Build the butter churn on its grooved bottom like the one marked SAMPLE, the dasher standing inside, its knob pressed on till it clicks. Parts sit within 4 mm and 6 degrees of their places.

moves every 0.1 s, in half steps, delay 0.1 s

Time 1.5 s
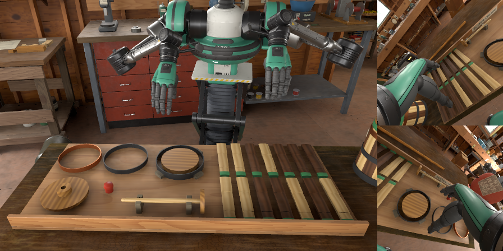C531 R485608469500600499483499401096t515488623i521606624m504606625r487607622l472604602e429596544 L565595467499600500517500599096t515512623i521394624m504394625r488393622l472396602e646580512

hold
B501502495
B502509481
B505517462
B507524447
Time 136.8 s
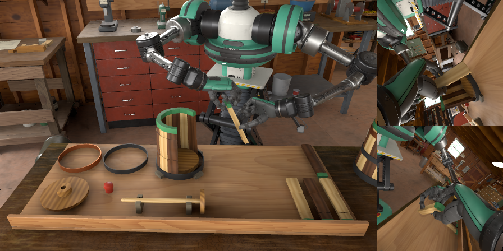C531 R533607464537592510589462525026t515526625i524568626m506568626r490540566l479539559e463576526 L545629466414545478525500403029t515475624i524431625m506431625r490457556l478459551e659589497

hold
Rt500509500i498496500m498495501
hold
Rt501510500i499496501m498495501
Ri499496500m499494499
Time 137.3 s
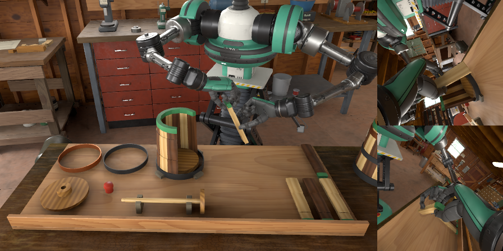C531 R533607464537592510589462525014t515535625i522564625m504563627r490540567l479539559e463576526 L545629466414545477525500403029t515475624i524431626m506431625r490457556l478459551e659589497

Ri500496500m500493499
Rt500505499i500496500m500493498
Rt500508498i500496500m501493498
Ri499496500
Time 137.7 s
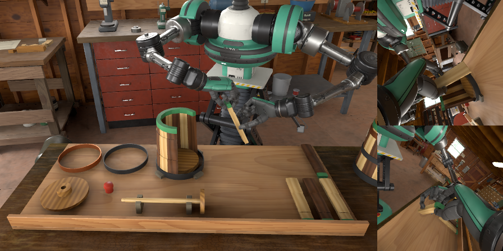C531 R533607464537592510589462525010t516535625i522560626m504559627r490540567l479539559e463576526 L545629466414545478525500403029t515475624i524431625m506431625r490457556l478459551e659589497

Rt499509497i499496500
Rt499510497i499496500
Ri499494499
hold
Lt501483496i499510498m500508498
Lt500494499i500503499m500503499
Lt500501500i500499500m500499500
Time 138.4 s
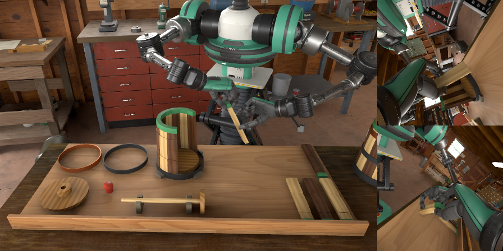C531 R533607464537592510589462525010t515535625i520560627m504559627r490540567l479539559e463576526 L545629466414545478525500403029t515475624i524431626m507431625r490457556l478459551e659589497

Lt500501500i500499500m500499500
Lt500501500i500498500m500498500
Lt500502500i500498500m500498500
Lt500503500i500496500m500496500
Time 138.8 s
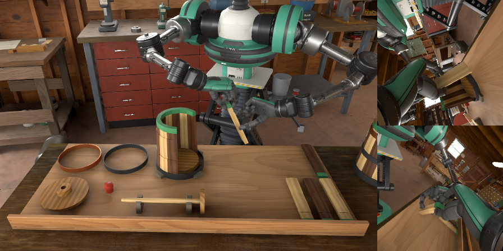C531 R533607464537592510589462525010t515535625i520560627m504559627r490540567l479539559e463577526 L545629466414545477525500403035t515478625i524429626m507429625r490457556l478459551e659589497

hold
Lm500499500r500501502l500501501
Lr500502506l501502505
R498498499 L504498500m499500500r500501504l500501504
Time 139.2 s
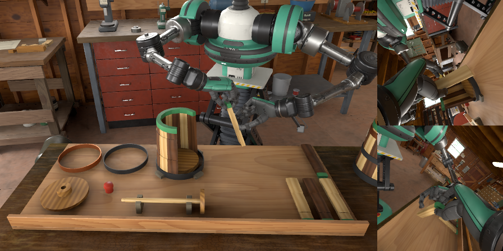C531 R533607464537592510589462525010t515535625i520560627m504559627r490540567l479539559e463577526 L545629466414545477525500403040t515480625i524426626m507426625r490458558l478460552e659589497

R486500492499506506500 L519494495505496496500r500503504l500501503
R474500482499514513500 L540488487510488492500m500499500r500502504l500500502
R462500475498532522500 L565486474518478485500
R457500470499548529500 L582490460526468480500l501500502
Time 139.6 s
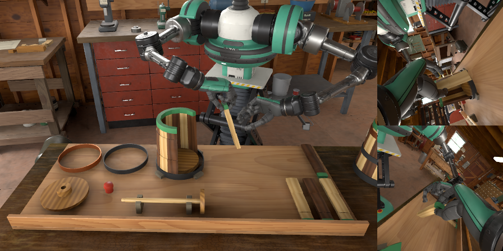C531 R529608461529595506594470515010t515535625i520560627m504559627r490540567l479539559e460574527 L553627463418552474533505406040t515481625i524426626m506425625r490461564l478460556e663578498

R460502469500564531500 L582504444532460475500r500499502
R462502470501572529500e456450534 L573520429535456472500l500500502
R463502468502578524500e462444533 L566532421538452472500l500500502
R459502464502578520500e475440527 L564538417539452470500
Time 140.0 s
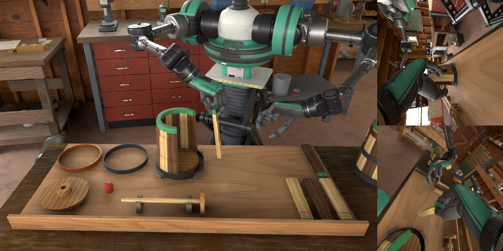C531 R520609454509600497594490467010t515535625i520560627m504559627r490540567l479539559e452565534 L569631450439572468562517423040t515481625i524426626m506425625r490460566l478461558e664564498

R455504459501580517500 L562538416538450467500
R448504455501578517500 L563538414538450467500
R452506455501574517500 L563538414538450467500
R462506454501566517500 L561540413538450467500
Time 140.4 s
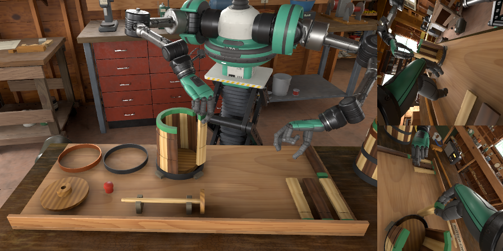C531 R509610445495600497564501423010t515535625i520560627m504559627r490540567l479539559e451554536 L584640433468591475587518455040t515481625i524426626m506425625r490460566l479461559e663578498

R481508458501554517500 L561540410538450467500
R496510465501542514500e545464471 L560542412537452469500
R503508476500528512500 L551546426531460472500
R504504486499518509500 L537548445523470477500
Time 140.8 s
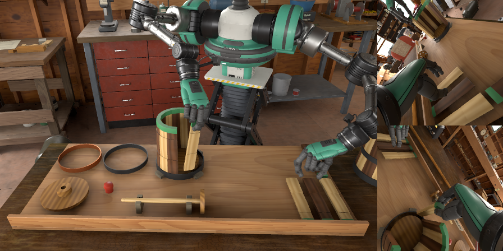C531 R506612438485599500537506407010t515535625i520560627m504559627r490540567l479539559e459547531 L597650417493600494599506489040t515481625i524426626m506425625r490460566l479461559e652591490

R504500493500510504500 L518540469513482487500
R501500498501504503500 L504528489504494493500
L501516498499500497500
L500508500
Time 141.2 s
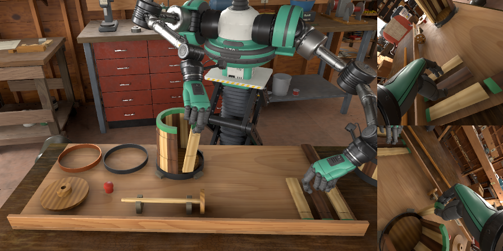C531 R506612437482598501532507406010t515535625i520560627m504559627r490540567l479539559e461546529 L600656413500600500600500497040t515481625i524426626m506425625r490460566l479461559e647594486

L500504500
hold
hold
hold
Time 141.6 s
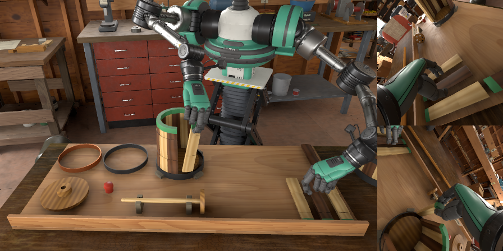C531 R506612437482598501533507406010t515535625i520560627m504559627r490540567l479539559e461546529 L600657413500600500600500497040t515481625i524426626m506425625r490460566l479461559e647594486

hold
hold
Le505484496
Le507470492
Le508466491
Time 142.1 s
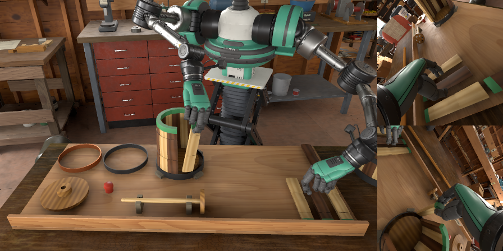C531 R506612437482598501533507406010t515535625i520560627m504559627r490540567l479539559e461546529 L600657413500600500600500497040t515481625i524426626m506425625r490460566l479461559e648591486

Le506468490
Le505472491
Le504472493
Le502474492
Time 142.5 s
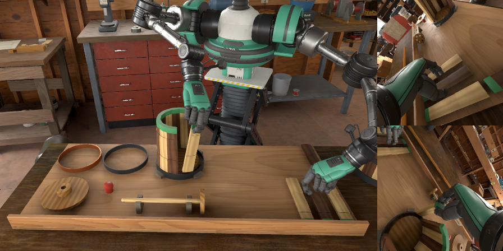C531 R507612437482598501533507406010t515535625i520560627m504559627r490540567l479539559e461546529 L600657413500600500600500497040t515481625i524426626m506425625r490460566l479461559e649587484

Le501474491
Le500476493
Le500476493
Le498476492
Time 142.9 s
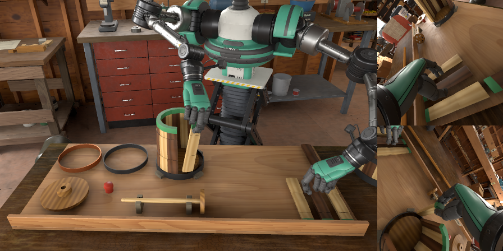C531 R506612437482598501533507406010t515535625i520560627m504559627r490540567l479539559e461546529 L600657413500600500600500497040t515481625i524426626m506425625r490460566l479461559e649580482

Le496478491
L500498500
hold
hold
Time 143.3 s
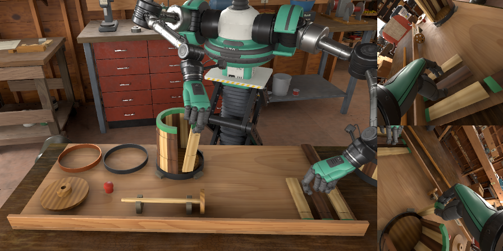C531 R506612437482598501533507406010t515535625i520560627m504559627r490540567l479539559e461546529 L600657413500600500600500497040t515481625i524426626m506425625r490460566l479461559e648577481

R501500505502500501500 L500508500
R500502512 L500518500500498500500
R498504511503500502500 L502524501e492502493
R498504508 L502524501
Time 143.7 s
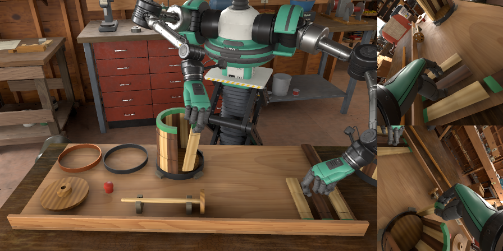C531 R507613438482598502532508406010t515535625i520560627m504559627r490540567l479539559e461546529 L600659413500600500600500498040t515481625i524426626m506425625r490460566l479461559e648578481

R498504503502502501500 L501520498
R496506500500504500500 L500518500
R496508495500506500500 L500508500
R498508496500506500500
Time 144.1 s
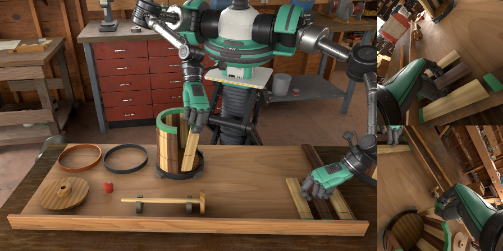C531 R506614438482598503530509405010t515535625i520560627m504559627r490540567l479539559e461546529 L600663413500600500600500498040t515481625i524426626m506427625r490460566l479461559e646579480

R497508493500506500500 L499502502501500498500
R495508492498506499500
R480508502493508491500
R464508513490508482500 Lm500498501
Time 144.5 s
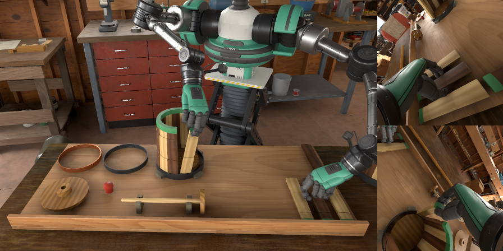C531 R504616437484599503526507404010t515535625i520560627m504559627r490540567l479539559e461547530 L600663413500600500600500498040t515481625i524426626m506427625r490460566l479461559e646579480

R453508521488508477500
R454508522488506477500 L499502502
R469510516491504483500 Lm500497501
R485514510
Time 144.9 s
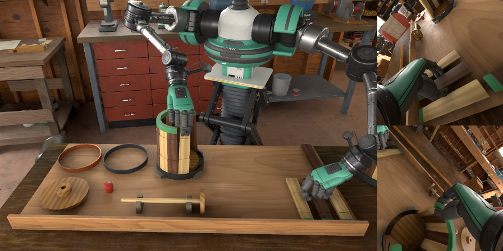C531 R496618441499600495522496402010t515535625i520560627m504559627r490540567l479539559e450550538 L600663413500600500600500498039t515481625i524426626m506427625r490460566l479461559e646579480

R495510504499500497500 Lm500496501
hold
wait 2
Lm500496501
hold
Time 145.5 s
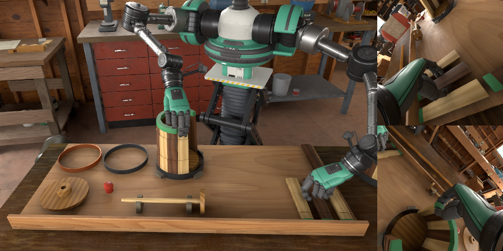C531 R496619442500600495522495403010t515535625i520560627m504559627r490540567l479539559e449551539 L600663413500600500600500498040t515481625i524426626m506426625r490460566l479461559e646579480

R499502497
hold
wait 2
Rt499502499i500497499m500497499 Lt500494500i500506500m500504501
Rt501500500i500499500m500499500 Lm500505500
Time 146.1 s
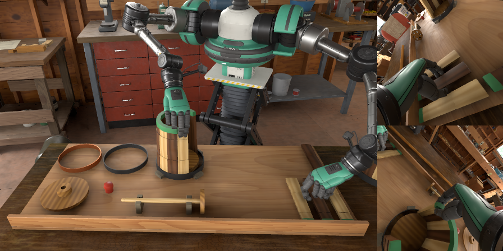C531 R496619441500600495522495402010t515534625i520559627m504559627r490540567l479539559e449551539 L600663413500600500600500498038t515479625i524427626m506427626r490460566l479461559e646579480

Rt500499500i500501500m500501500 Lt500495500i500506500m500505500
Rt500499500i499502500m500502500 Lt500500499i500501500m500506500
Rt500499500i499503500m500503500 Lt500494499i499504499m500503499
Rt500498500i499503500m500503500 Lt501484496i499508498m500506497r500500498l500500498
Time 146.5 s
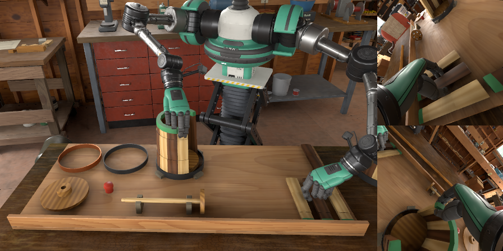C531 R496619441500600495522495402014t515532625i520562627m504561627r490540567l479539559e449552539 L600663413500600500600500498032t515478624i524431626m506432626r490460566l479461559e646579480

Rt500494499i501507499m500507499 Lt502476494i499511497m500509496r500500497
R500498500t500490499i502510498m501510498 Lt502476493i499512497m500510496r500500497l501499497
Rt500492500i503507499m502507499 Lm499511496r500500497
Rt500496500 Lr500500497l501499498
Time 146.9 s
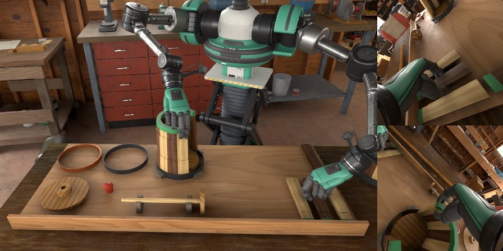C531 R496619441500600495522495402032t515524625i522571626m505571626r490540567l479539559e449552539 L600663413500600500600500498029t515475624i524432625m506431625r490460562l479460556e646579480

Ri502500500m501500500 Lr500500497l500500498
Lr500500497l500500498
hold
Lr500499498l500499498
hold
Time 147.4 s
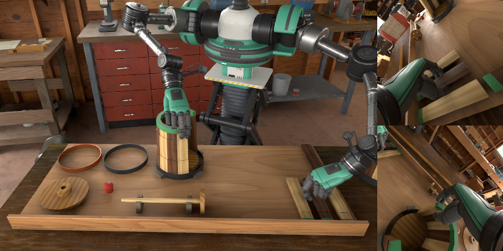C531 R496619441500600495522495402033t515523625i523571626m506571626r490540567l479539559e449551539 L600663413500600500600500498029t515475624i524432625m506431625r490460559l479459553e646579480

hold
R500490500 L500492500r499499498l500499498
R500474500e501486503 L500476500
R500462500e501478505 L492456509495506504500
R501458503 L479438527488514509500r500498499
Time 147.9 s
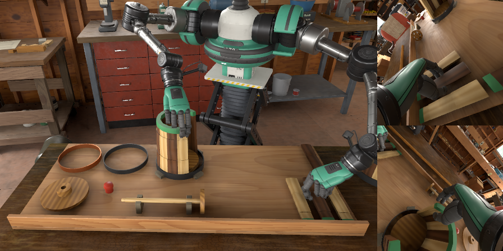C531 R496617441500600495522495402033t515523625i523571626m506571626r490540567l479539559e449550539 L600661413500600500600500498029t515475624i524432626m506431625r490458556l478458551e647578480

R505458503500494500500 L461424546479526515500
R514474511500482500500 L444428567472538523500
R526476518502464501500 L433436577466544529500
R540472526503444502500 L427442580463546531500
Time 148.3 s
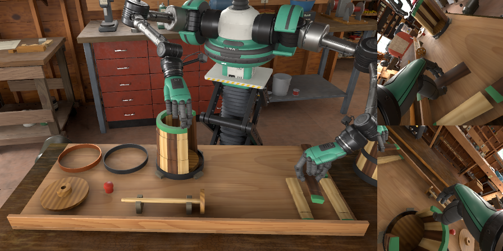C531 R498609443500600495530495405033t515523625i523571626m506571626r490540567l479539559e448549541 L590646423486598485597510476029t515475624i524432626m506431625r490457555l478458550e658572490

R551464531503430502500 L426450581463548531500
R558462535504422500500e507524485 L426464581464548532500
R558464535502420497500e512526479 L427476580464548532500
R556470536499422490500 L428480578463548531500
